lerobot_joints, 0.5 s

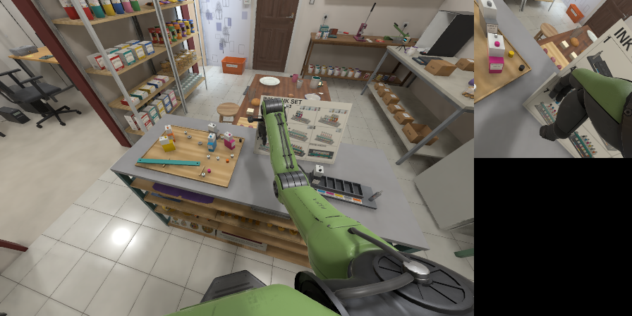R joints 48 10 70 -90 4, 673 -266 125, -16 -6 -98, 97 -19 -15, 58, tips 15 10 124, 24 83 125, 6 84 125, -10 41 66. Torso joints 750. Base. Camera 127 -17 643, 65 -14 -75, -21 -98 0
{"j1.pos": 47.5, "j2.pos": 9.9, "j3.pos": 70.0, "j4.pos": -89.9, "j5.pos": 3.6, "grip.pos": 60, "thumb_x.pos": 15.2, "thumb_y.pos": 10.4, "thumb_z.pos": 123.9, "index_x.pos": 23.8, "index_y.pos": 83.3, "index_z.pos": 125.2, "middle_x.pos": 6.2, "middle_y.pos": 83.6, "middle_z.pos": 125.0, "ring_x.pos": -9.9, "ring_y.pos": 40.7, "ring_z.pos": 66.2, "t1.pos": 749.6, "forward.pos": 0.0, "left.pos": 0.0, "turn_left.pos": 0.0}

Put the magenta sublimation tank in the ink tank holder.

{"j1.pos": 49.7, "j2.pos": 6.1, "j3.pos": 66.4, "j4.pos": -84.5, "j5.pos": -4.5, "grip.pos": 60, "thumb_x.pos": 15.3, "thumb_y.pos": 10.4, "thumb_z.pos": 123.9, "index_x.pos": 23.8, "index_y.pos": 82.9, "index_z.pos": 125.2, "middle_x.pos": 6.2, "middle_y.pos": 83.7, "middle_z.pos": 125.0, "ring_x.pos": -9.9, "ring_y.pos": 40.7, "ring_z.pos": 66.3, "t1.pos": 749.9, "forward.pos": 0.0, "left.pos": 0.0, "turn_left.pos": 0.0}
